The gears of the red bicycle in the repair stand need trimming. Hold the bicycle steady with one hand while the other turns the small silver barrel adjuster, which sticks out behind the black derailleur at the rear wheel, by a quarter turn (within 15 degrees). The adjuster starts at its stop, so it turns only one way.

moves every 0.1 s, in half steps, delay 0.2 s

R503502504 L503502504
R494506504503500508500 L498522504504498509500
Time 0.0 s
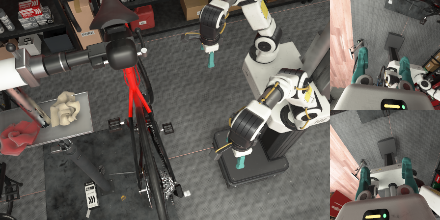C562 R532724423500600500475500597072e571704485 L547720327500600500475500597072e594704380

R479510503508500520500 L492554503509494522500
R468516502511500530500 L487582504514490534500e528480534
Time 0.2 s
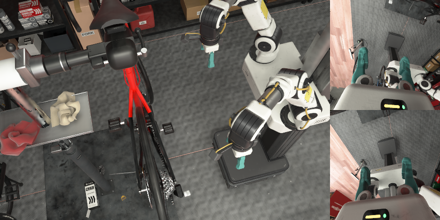C562 R532724423500600500475500597072e571704485 L547720327500600500475500597072e594704380

R462518499513498536500 L486594502517488538500e523484530
R458520499514498539500 L484598501517486538500
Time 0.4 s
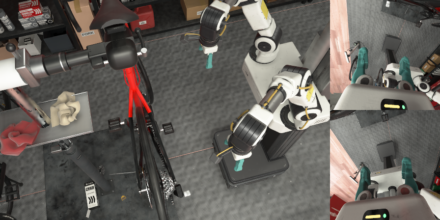C562 R529725423493600503476495597072e572703485 L546726326492600504473494596072e596702382

R456520498512496538500 L482600500518486536500
R454518497512496538500 L481602502519484537500
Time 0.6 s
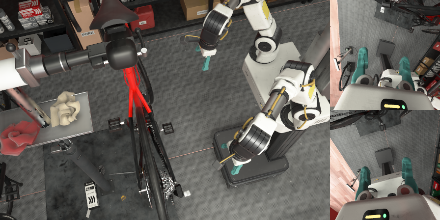C562 R525726423481598508476488596072e573703484 L544735326480597509471485595072e599701385

R452520498510494539500 L480604499519484537500
R450520497510494539500 L480604499519484537500
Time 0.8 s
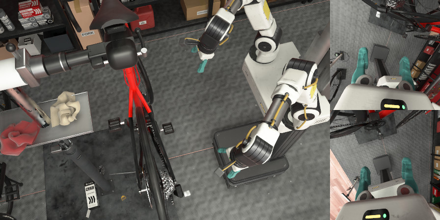C562 R521728422470595511477481595072e574702483 L542744326468594514469476592072e601700386

R448522496508492538500 L480602499519482534500e488508476
R446520495505490538500 L481600497519480534500
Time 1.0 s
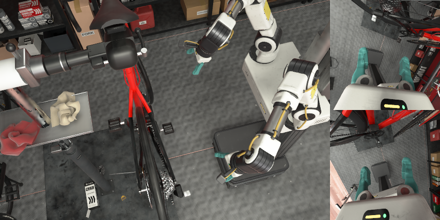C562 R516730421459590514478475594072e575701482 L540754326457588518468466588072e601699385

R445522494502490539500 L481598497519480534500
R443522493501490538500 L481596497519478532500
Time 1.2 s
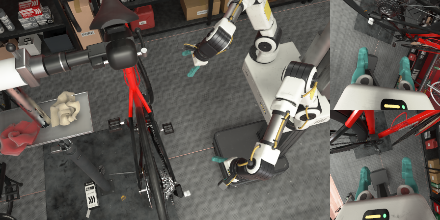C562 R511732421448584516479470593072e575701482 L537764326446582521467457584072e600700384

R443522493499490538500 L481594497519478532500
R441522492494488538500 L479590496519476532500
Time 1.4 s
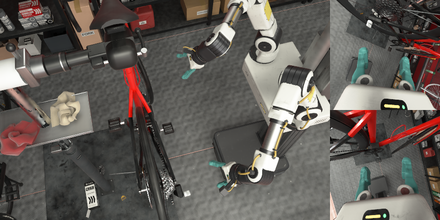C562 R506734420438577515480466592072e576701482 L535773325437574523467448579072e597702381

R443522493492488538500 L480584495518474531490
R444520492488488537500 L480578495518474531500
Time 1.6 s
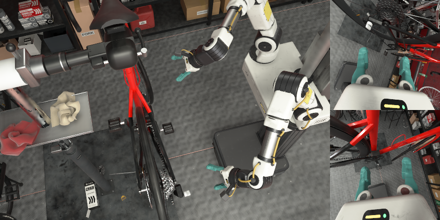C562 R500736419429569513481464591072e575701482 L533781325428566523468439573072e593705378

R446518491486488536500 L482574495518474531479
R448516492483488534500 L483568494518472531500
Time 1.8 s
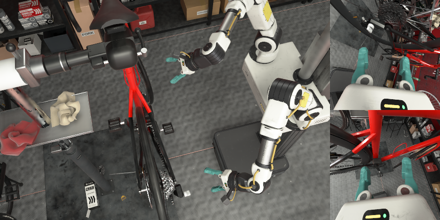C562 R494738418421560508482464592072e575701482 L531789324420557520468432566072e589709374

R452516493481488533500 L483562494516472531488
R455514495477490531500 L483556494514472530500
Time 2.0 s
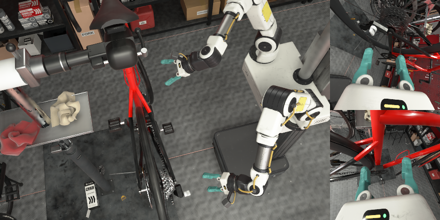C562 R489739417414551503483466593072e574702482 L529796323414547517470425559051e586713369

R456514493475490532500 L480550495514472530489
R461512494474492529500 L481544493515470528500
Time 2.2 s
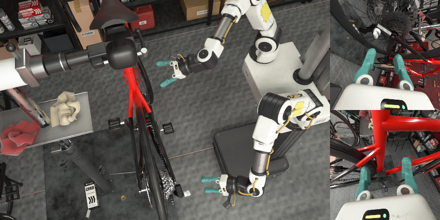C562 R484740416409542497483470594072e573702483 L527801322408538511473419552040e583718366

R462510494474494529500 L481538493516470531500
R468506497474496529500 L483530494514470530500
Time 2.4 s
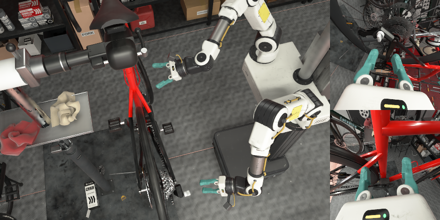C562 R480742415406533492483476596072e571703483 L525806322405529504476415546030e580723362

R471504496472496528500 L483524494514470530500
R472502497470496528500 L483518494514470530500
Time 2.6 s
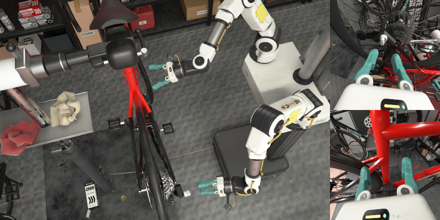C562 R476742414403523488484482597072e568705483 L523809321402520497480410539030e579728359

R476500499470498528500 L483512494513470531500
R482502500478498522500 L488506496509476522500
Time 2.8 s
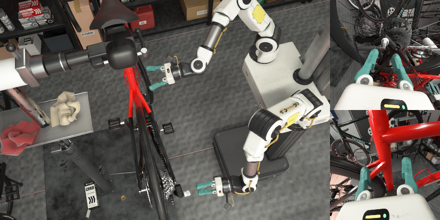C562 R473742414402514486484490598072e565708484 L521811320401512488485407533030e577732357

L495502497504486513500
hold
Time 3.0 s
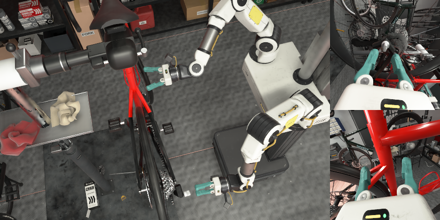C562 R471742413401504484484497599072e561711484 L520812319402503479491404528030e576736355

L504500502
R503500504 L503500504
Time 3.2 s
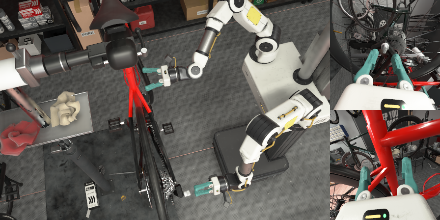C562 R470743413401500484484500599072e559713484 L519812319403500476493404527030e576737355

hold
hold
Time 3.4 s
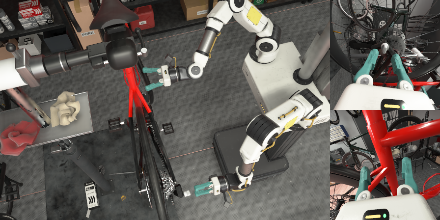C562 R470742413401500484484500599072e559713484 L519812319403500475494404526030e576738355

R504502506 L502500505
hold
L502500505
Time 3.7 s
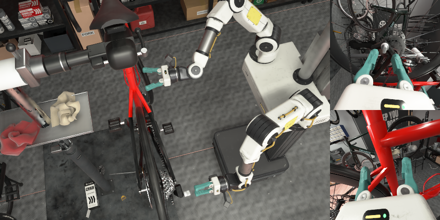C562 R470742413401500484484500599072e559713484 L519812319403500475494404527030e576738355

hold
R503500504
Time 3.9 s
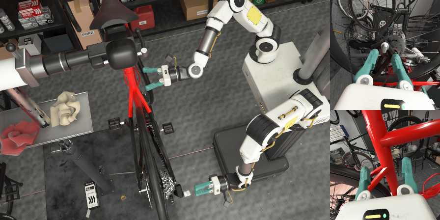C562 R470743414401500484484500599072e559713485 L519812319403500475493404527030e576738355

hold
R496500503500500500487 L499500502
R474502498 L487500498
R452502493497502501500 L476502494498500499500
R439502492 L468502493
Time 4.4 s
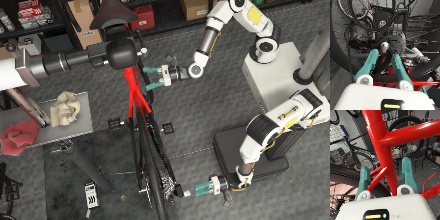C562 R470742413401500484484500599072e559713485 L519812319403500475494404527030e576738355

R441502492 L470502494
R455500495 L477500497
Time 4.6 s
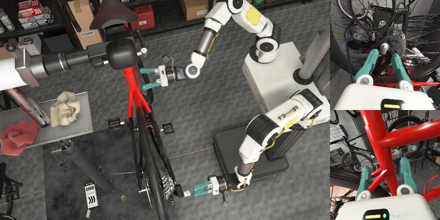C562 R466742413401500484484500599060e557715483 L517812319403500475493404527030e576738355

R470500498 L485500499
R484498501
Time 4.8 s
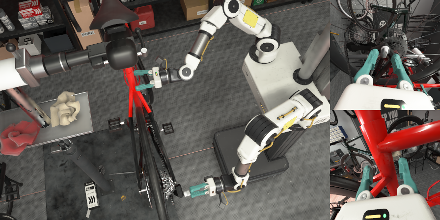C562 R460743411401500485485501599059e554718481 L514813317403500475493404527030e575739355

R492500503 L497500501
hold
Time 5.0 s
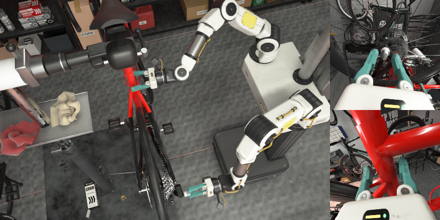C562 R456742411401500485485501599059e552720480 L512813317403500475493404527030e575739355

hold
R503500504500500500460 L503500504500500500470
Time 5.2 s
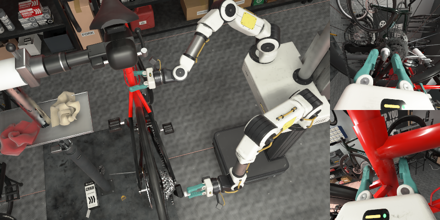C562 R455742411401500485485501599059e552721480 L512813317403500475493404527030e575739355

R503500504500500500460
R503500504500500500460
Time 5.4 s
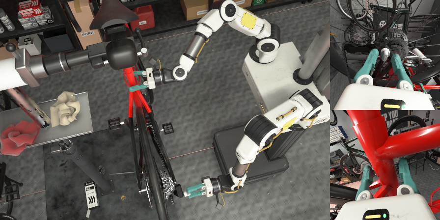C562 R455742411401500484484501599059e552721480 L512813317403500475493404527030e575739355

R503500504500500500460
R503502504500500500461
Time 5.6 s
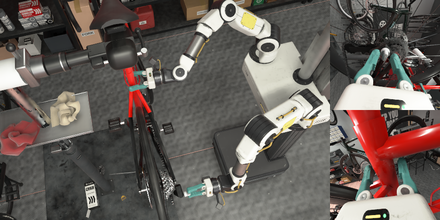C562 R455742411401500484484500599045e552721480 L512813317403500475493404527013e575739355

hold
hold
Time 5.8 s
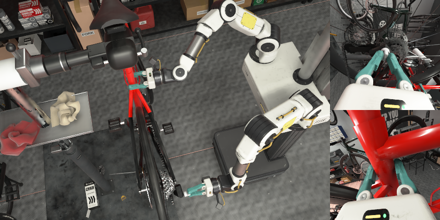C562 R455742411401500484484500599039e552720480 L512813317403500475493404527008e575739355

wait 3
L501500503472500493500e489500517
L501500503440500485500
L501500503409500476500
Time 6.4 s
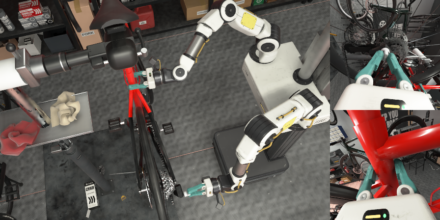C562 R455742411401500484484500599039e552721480 L512813317403500475493404527008e575739355

L501500503393500473500
L501500503383500470500
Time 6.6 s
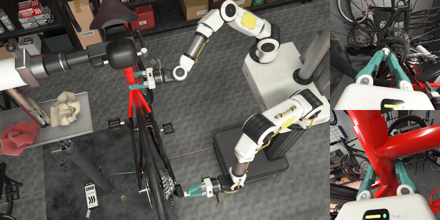C562 R455742411401500485485500599039e552721480 L512813317403500475489410542008e573740358

L501500503381500469500
L501500503387500472500e471524553
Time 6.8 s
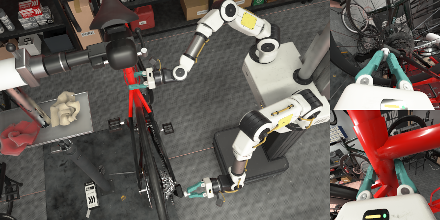C562 R455742411401500485485500599039e552721480 L512813317403500475482430569008e571741361

L501500503393500473500
L501500503414500479500
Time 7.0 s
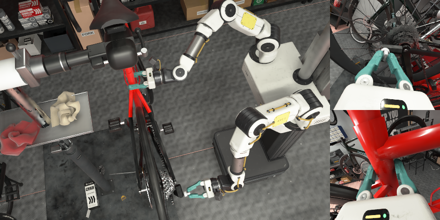C562 R455742411401500485485500599039e552721480 L512813317403500475477464590008e568743366

L501500503438500484500
L501500503468500493500
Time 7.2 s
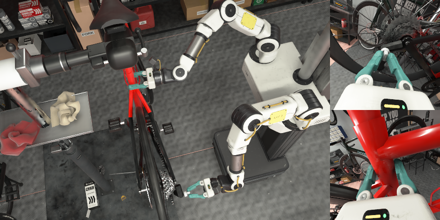C562 R455742411401500485485500599039e552721479 L512813317403500475475500597008e565745371

hold
hold
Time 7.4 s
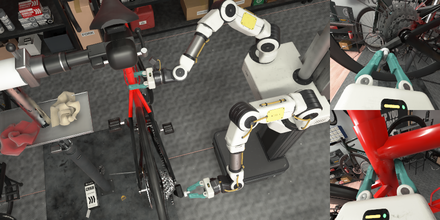C562 R455742411401500485485500599039e552721479 L512813317403500475476523594008e564747373

hold
L501500503500500500513
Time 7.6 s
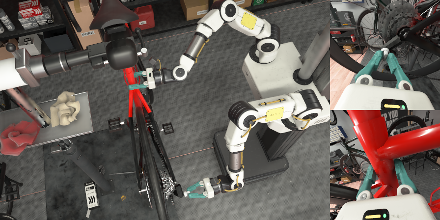C562 R455742411401500485485500599039e552721479 L512813317403500475476528593008e564747374

hold
hold
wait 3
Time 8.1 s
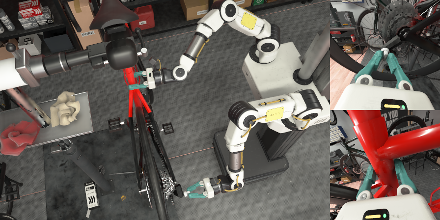C562 R455742411401500485485500599039e552721479 L512813317403500475476528593008e564747374

R503502504500498500515 L517500506
L545500514
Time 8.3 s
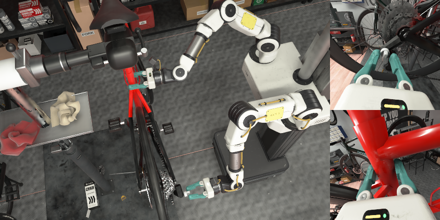C562 R455742411401500485485500599039e552721479 L512813317403500475476528593021e564747374

R515502505500498500533e501498507 L571500520500500500540
R538502510 L584500525500500500540
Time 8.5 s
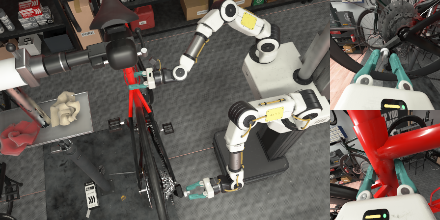C562 R455742411401500485485500599039e552721479 L512813317403500475476528593021e564747374

R571500516 L584500525499502502536
R596498519 L578500524
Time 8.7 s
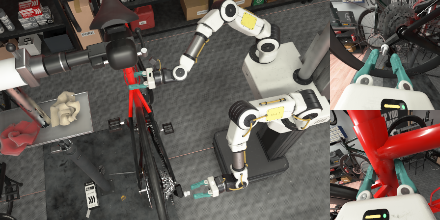C562 R455743411401500485485500599042e552721480 L518813319403501475476528593036e564746374

R605500519 L563500518
R596500518e548456515 L546500512
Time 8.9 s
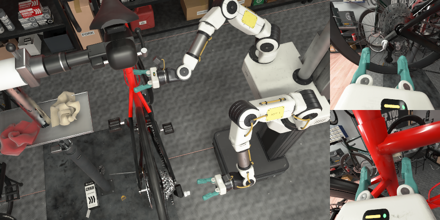C562 R461743412401500484484500599072e554718482 L526812321403501475476528593061e564745374

R570502513 L528500507
R536502509
